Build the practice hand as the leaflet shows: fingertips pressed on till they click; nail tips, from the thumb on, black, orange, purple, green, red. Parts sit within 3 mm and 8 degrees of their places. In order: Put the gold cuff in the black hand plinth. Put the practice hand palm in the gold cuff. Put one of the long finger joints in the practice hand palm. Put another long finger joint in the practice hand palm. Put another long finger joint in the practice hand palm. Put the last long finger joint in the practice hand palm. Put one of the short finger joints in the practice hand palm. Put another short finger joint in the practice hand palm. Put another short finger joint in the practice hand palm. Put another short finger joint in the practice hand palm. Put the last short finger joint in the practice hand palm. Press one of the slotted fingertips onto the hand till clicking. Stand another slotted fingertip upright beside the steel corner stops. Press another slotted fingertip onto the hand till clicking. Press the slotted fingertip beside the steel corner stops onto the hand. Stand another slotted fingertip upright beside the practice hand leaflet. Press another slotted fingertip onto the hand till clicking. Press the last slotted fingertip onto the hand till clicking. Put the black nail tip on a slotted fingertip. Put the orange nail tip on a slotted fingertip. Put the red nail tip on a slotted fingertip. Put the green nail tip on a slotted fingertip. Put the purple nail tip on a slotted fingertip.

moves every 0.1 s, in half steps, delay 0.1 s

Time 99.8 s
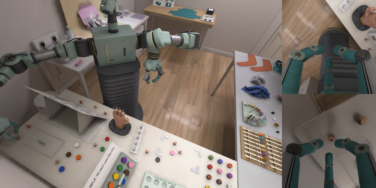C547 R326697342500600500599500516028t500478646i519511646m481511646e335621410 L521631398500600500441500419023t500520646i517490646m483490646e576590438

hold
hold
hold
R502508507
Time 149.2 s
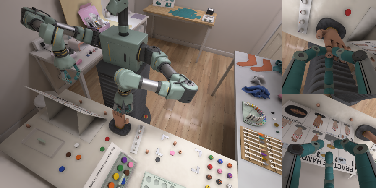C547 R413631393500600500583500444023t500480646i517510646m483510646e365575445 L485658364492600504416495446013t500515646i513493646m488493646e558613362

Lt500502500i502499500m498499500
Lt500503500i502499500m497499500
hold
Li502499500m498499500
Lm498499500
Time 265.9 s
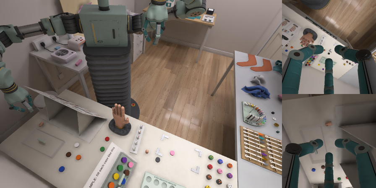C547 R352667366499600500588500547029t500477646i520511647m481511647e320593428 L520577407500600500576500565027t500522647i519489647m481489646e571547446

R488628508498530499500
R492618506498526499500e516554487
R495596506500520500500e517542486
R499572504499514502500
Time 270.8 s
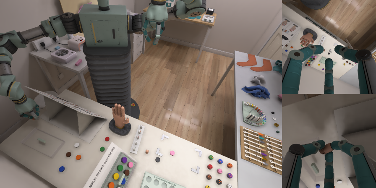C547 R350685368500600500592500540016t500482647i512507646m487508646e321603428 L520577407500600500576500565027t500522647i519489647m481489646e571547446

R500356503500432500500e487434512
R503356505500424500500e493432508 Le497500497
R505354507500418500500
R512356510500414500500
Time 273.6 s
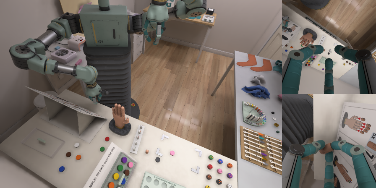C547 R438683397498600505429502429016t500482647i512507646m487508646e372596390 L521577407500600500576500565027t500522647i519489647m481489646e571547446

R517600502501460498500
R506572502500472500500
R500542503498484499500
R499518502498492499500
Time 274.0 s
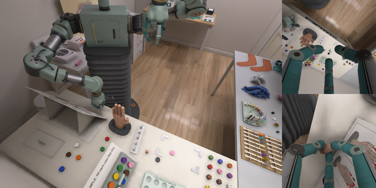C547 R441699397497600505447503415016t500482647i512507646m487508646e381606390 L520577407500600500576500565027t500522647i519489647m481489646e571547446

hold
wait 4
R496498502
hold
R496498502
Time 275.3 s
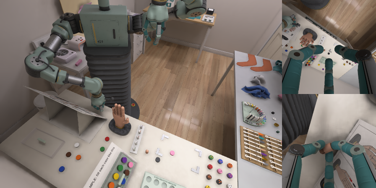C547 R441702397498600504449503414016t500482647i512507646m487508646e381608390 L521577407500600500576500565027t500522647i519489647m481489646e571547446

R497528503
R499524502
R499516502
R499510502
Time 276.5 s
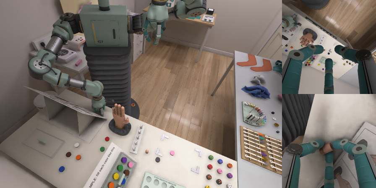C547 R441708397498600504449503414024t500478647i515509646m483511647e382612391 L521577407500600500576500565027t500522647i519489647m481489646e571547446

Rt500499500m497501500
Ri505502501
R499498502i504502501
R499494502i504502501
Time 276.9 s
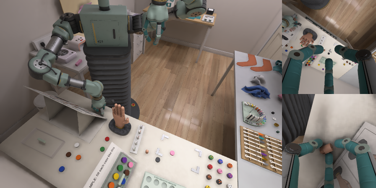C547 R441707397498600504449503414031t500476647i519511646m480512647e382612391 L520577407500600500576500565027t500522647i519489647m481489646e571547446

R499488502i504502501
R499476502
R497466503i499500500
R497458503
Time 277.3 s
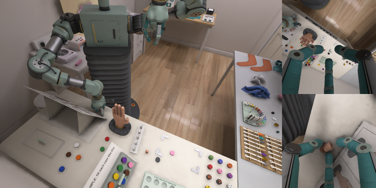C547 R441705397498600504449503414033t500476647i523513647m480512647e382611391 L521577407500600500576500565027t500522647i519489647m481489646e571547446

R497454503
R499458502i499499500
R499466502
R499478502
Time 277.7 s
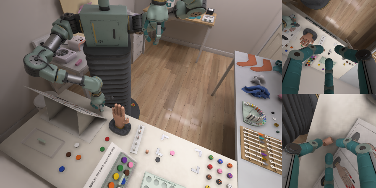C547 R441699397498600504449503414032t500476647i521512647m480512647e381607390 L520577407500600500576500565027t500522647i519489647m481489646e571547446

hold
hold
hold
hold
R499484502m499500500
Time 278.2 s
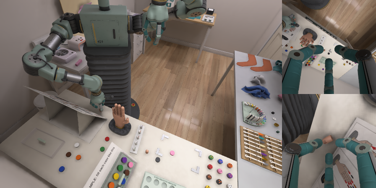C547 R441697397498600504449503414032t500476647i521512647m480512647e380605390 L521577407500600500576500565027t500522647i519489647m481489646e571547446

R499470502
R499448502
R497436503
R497436503
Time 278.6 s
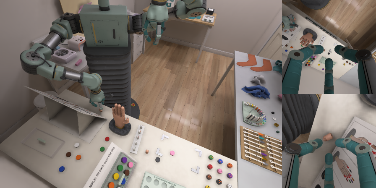C547 R441692397498600504449503414032t500476647i521512647m479512647e380602389 L521577407500600500576500565027t500522647i519489647m481489646e571547446

R497448503
R499468502
hold
R499492502
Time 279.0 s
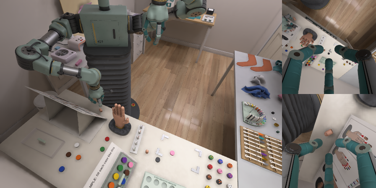C547 R441684397498600504449503414032t500476647i521512647m479512647e379596389 L520577407500600500576500565027t500522647i519489647m481489646e571547446

hold
hold
hold
B500502498
B499507492
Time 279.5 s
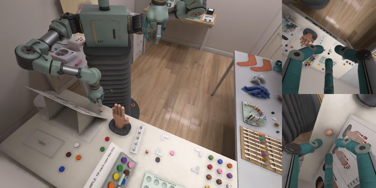C547 R441684397498600504449503414032t500476647i521512647m479512647e379595389 L521577407500600500576500565027t500522647i519489647m481489646e571547446

B498515484
B497524475
B496532466
B495538459
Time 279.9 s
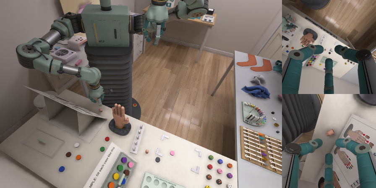C547 R441684399498600505445503416032t500476647i521512647m479512647e380595394 L521576405500600500579500562027t500522647i519489647m481489646e574547442

B495544452
B494550446
B494555441
B494559437
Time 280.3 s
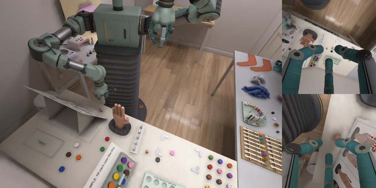C547 R447684405499600505434503425032t500476647i521512647m479512647e385595408 L527577400500600500586500550027t500522647i519489647m481489646e584547429

R502498501 B495562434
B494563432
B494563432
B494563433
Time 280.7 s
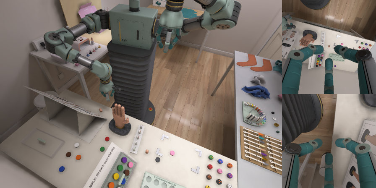C547 R456684411500600505421503439032t500476647i521512647m479512647e395595426 L534577390500600500595500532027t500522647i519489647m481489646e595547407

B494562434
B494559436
B495555440
B495550446
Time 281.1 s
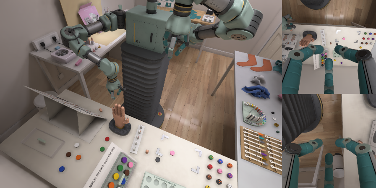C547 R466684415500600505410503456032t500476647i521512647m479512647e409595443 L538577379500600500599500513027t500522647i519489647m481489646e601547384

B495545452
B495539458
B496532466
B497524474
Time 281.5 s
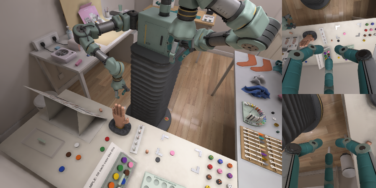C547 R473684417501600505405503470032t500476647i521512647m479512647e422595453 L539577370500600501600500498027t500522647i519489647m481489646e602547366

B498516482
B499508491
hold
hold
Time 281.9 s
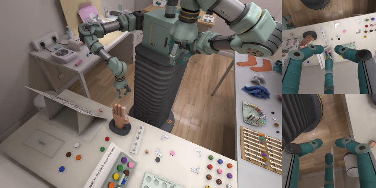C547 R476684417501600505403503476032t500476647i521512647m479512647e427595456 L540577367500600501600500492027t500522647i519489647m481489646e602547359

hold
hold
hold
hold
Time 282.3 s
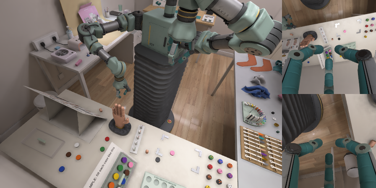C547 R476684418502600505403503476032t500476647i521512647m479512647e427595456 L539577368500600500600500492027t500522647i519489647m481489646e602547359

hold
hold
hold
R482502500501510493500
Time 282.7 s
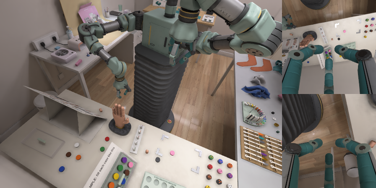C547 R476684417501600505403503476032t500476647i521512647m479512647e427595456 L540577367500600500600500492027t500522647i519489647m481489646e603547359

R461508496502520486500
R434518491502540470500
R417524489500558457500
R406528490495572448500
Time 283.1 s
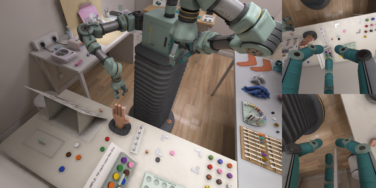C547 R472685416509599505402510485032t500476647i521512647m479512647e424598461 L540577367500600500600500492027t500522647i519489647m481489646e603547359

R404526491490580444500
R409526493483582443500
R413526494477582444500
R416526493471582448500
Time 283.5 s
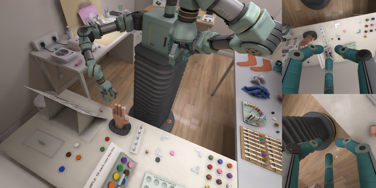C547 R458690413539592492412540525032t500476647i521512647m479512647e417610482 L539577368500600500600500492027t500522647i519489647m481489646e603547359

R416530493465582452500
R413536494460582458500
R413544494460578463500
R429546497465562473500
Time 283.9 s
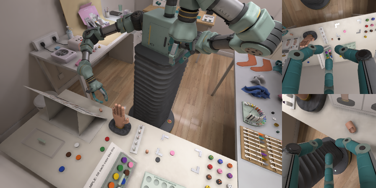C547 R445694411551573455445568549032t500476647i521512647m479512647e417624502 L539577368500600500600500492027t500522647i519489647m481489646e603547359

R452544498475544483500
R474530499484526491500
hold
hold
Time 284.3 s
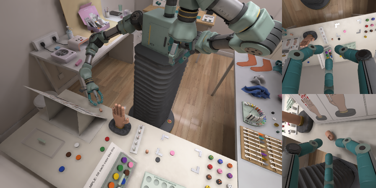C547 R434701409543558431470581550032t500476647i521512647m479512647e423635512 L539577368500600500600500492027t500522647i519489647m481489646e602547359

hold
hold
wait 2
R504498501
R506498500
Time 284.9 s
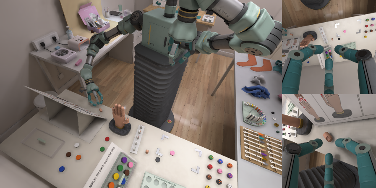C547 R434702409542557429471582549032t500476647i521512647m479512647e423637513 L539577368500600500600500492027t500522647i519489647m481489646e602547359

hold
hold
hold
hold
R506498490500498500500
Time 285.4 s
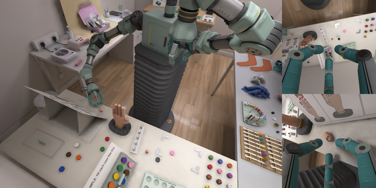C547 R434702409542557429471582549032t500476647i521512647m479512647e423637513 L539577368500600500600500492027t500522647i519489647m481489646e602547359

R511500478502496501500
R516502469502494501500
R517504465500494500500
R516508469500496500500
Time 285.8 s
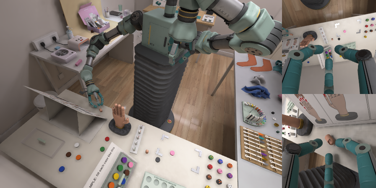C547 R436703405543557430470582549032t500476647i521512647m479512647e423637509 L539577368500600500600500492027t500522647i519489647m481489646e602547359

R518512473
R515514479
R516514482
R510510488
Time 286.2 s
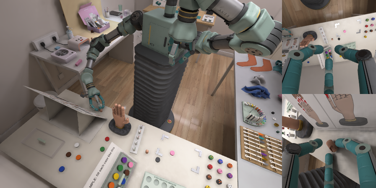C547 R438705401544557431469582548032t500476647i521512647m479512647e425639504 L539577368500600500600500492027t500522647i519489647m481489646e602547359

hold
hold
Rt500505500i496498500m504499500
Ri495498500m505498500
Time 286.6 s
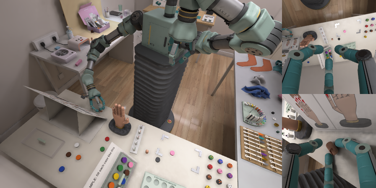C547 R439706400544557431469582548032t500476647i521511647m479511646e425640503 L539577368500600500600500492027t500522647i519489647m481489646e602547359

Rt500505500i495498500
Rt500505500i495498500m504498500
R502496501t500505500i495497500m504498500
Rt500505500i495497500m505498500
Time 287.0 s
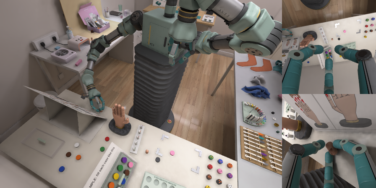C547 R439706400544557431469582548020t500483647i516509647m483509647e426641502 L539577368500600500600500492027t500522647i519489647m481489646e602547359

Rt500505500i500500499m500500499
Rt500505500i500501499m500501499
Rt500505500
Rt500505500
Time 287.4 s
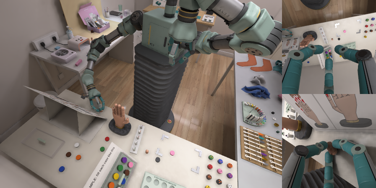C547 R439706400544557431469582548016t500489647i516508647m483509647e426641502 L539577368500600500600500492027t500522647i519489647m481489646e602547359

Rt500506500
Rt500502498i496498498m504498498
Rt500503497i493496496m507496497
Ri493496497
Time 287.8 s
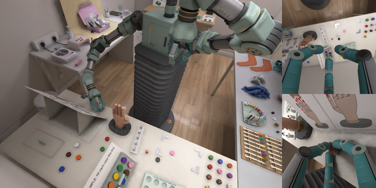C547 R439706400544557431469582548013t500492647i515508647m484510646e425641502 L539577368500600500600500492027t500522647i519489647m481489646e602547359

Rt500504499i493497498
R502492501t500503499i494498498m505498498
R502488501m505498499
R502480501t500502499i495499498
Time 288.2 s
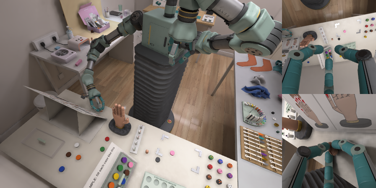C547 R439706400544557431469582548011t500493646i514507646m484509646e425640502 L539577368500600500600500492027t500522647i519489647m481489646e602547359

R502472501
R502462501
R502456501
R502458501
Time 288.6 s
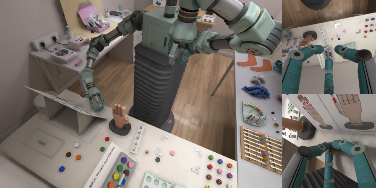C547 R439702400544557431469582548011t500493646i514507646m484509647e424638503 L539577368500600500600500492027t500522647i519489647m481489646e602547359

R502462501
R502474501
hold
hold
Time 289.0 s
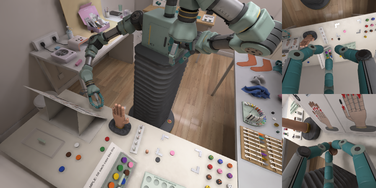C547 R439697400544557431469582548011t500493646i514507646m484509647e422635505 L539577368500600500600500492027t500522647i519489647m481489646e602547359

Rm506498497
hold
hold
R502496501506486505500
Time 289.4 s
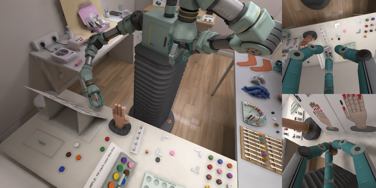C547 R439696400544557431469582548011t500493646i514507646m485509646e422634505 L539577368500600500600500492027t500522647i519489647m481489646e602547359

R502498501514468512500
R501498498521446521500
R500498497526432531500
R500496497530420539500
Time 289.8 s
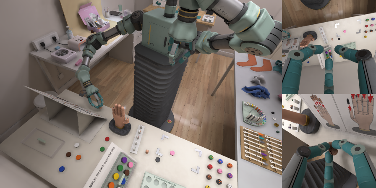C547 R439697400552566445454575547011t500493646i514507646m485509646e421632499 L539577368500600500600500492027t500522647i519489647m481489646e602547359

R501496498527414545500i493499497m507498497
R502496501523412549500i493498497
R503496503517412551500i492498497m508498497
R503496503510412553500i493498497m507498497
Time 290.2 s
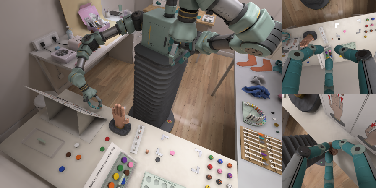C547 R439698400550584481420554525011t500493646i514507646m485509646e421622479 L539577367500600500600500492027t500522647i519489647m481489646e602547359

R504496501503412555500
R506496502495410554500e515444439
R505498504490410552500t500501500i494499498m505499498
R505500507482412551500
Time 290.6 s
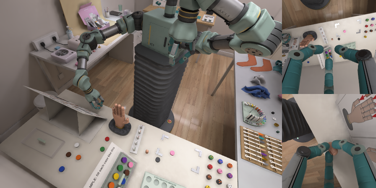C547 R439698401526597501405526480011t500493646i514507646m485509646e424612466 L539577367500600500600500492027t500522647i519489647m481489646e603547359

R505500507475412547500
R506500508471412543500m506498498
R505500510466412539500t500501499
R505502510460412534500
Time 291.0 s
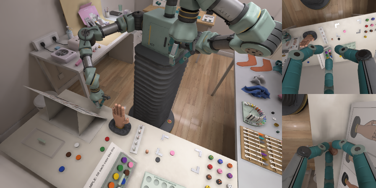C547 R439698401500600494424496435012t500492647i514508647m484509646e423605464 L539577367500600500600500492027t500522647i519489647m481489646e603547359

R504502511455412527500
R504502511453412520500m507498497
R502502513454416516500t500502499i493499497
R501502511460428510500
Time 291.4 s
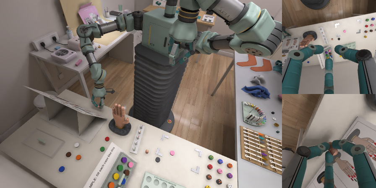C547 R439699402494594468467468411012t500492646i514508647m485509646e419604473 L539577367500600500600500492027t500522647i519489647m481489646e603547359

R501502511468444507500
R502500507479466503500t500501500i494499498m505498498
R502498504
R502498501m506498498
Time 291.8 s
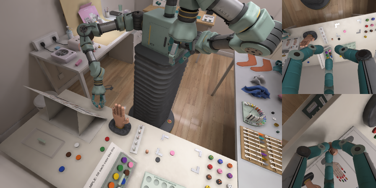C547 R439700403503587451495452413012t500492646i514508647m485509646e415607484 L539577368500600500600500492027t500522647i519489647m481489646e603547359

Rm506498497
hold
hold
hold
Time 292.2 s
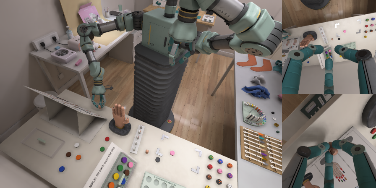C547 R439700403504587451496451413012t500492647i514508647m485509646e415607485 L539577367500600500600500492027t500522647i519489647m481489646e602547359

hold
R500498503m506499498
hold
hold
R500508503
